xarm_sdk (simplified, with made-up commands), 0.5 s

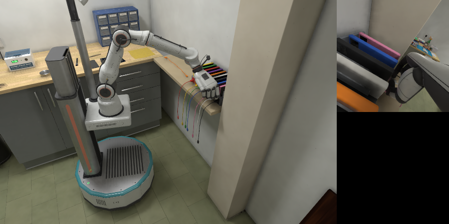R 707 -175 930, 20 2 -98, 34 -94 5, 1, tips 26 51 156, 26 82 158, 9 64 89, -15 61 79, -31 59 72. Base. Camera 241 -1273 1728, 13 78 -61, 98 -18 -1
arm.set_servo_cartesian([706.7, -174.6, 930.4, 177.1, -11.4, 20.4])
arm.set_gripper_position(5)
arm.move_thumb(26.5, 50.9, 155.7)
arm.move_index(25.6, 81.5, 157.6)
arm.move_middle(9.1, 64.4, 88.8)
arm.move_ring(-14.8, 61.4, 79.4)
arm.move_little(-31.4, 59.4, 72.1)
base.move(0.0, 0.0, 0.0)

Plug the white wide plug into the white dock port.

arm.set_servo_cartesian([657.0, -189.2, 972.9, 177.2, -10.3, 18.8])
arm.set_gripper_position(0)
arm.move_thumb(26.2, 60.0, 150.9)
arm.move_index(27.1, 73.0, 153.2)
arm.move_middle(9.1, 64.5, 88.7)
arm.move_ring(-15.0, 61.8, 79.1)
arm.move_little(-30.7, 59.4, 71.9)
base.move(0.1, 0.1, 0.0)
